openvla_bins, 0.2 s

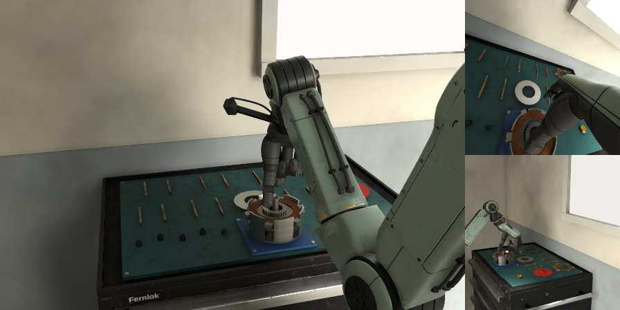R 83 67 897, -10 96 28, 26 -25 93, 72, tips 19 -7 149, 20 117 150, 8 52 89, -13 49 80. Base. Camera 476, 0 -93 -37

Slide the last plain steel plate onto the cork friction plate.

121 119 147 133 153 130 158 128 128 128 128 128 128 128 128 128 128 128 128 128 128 128
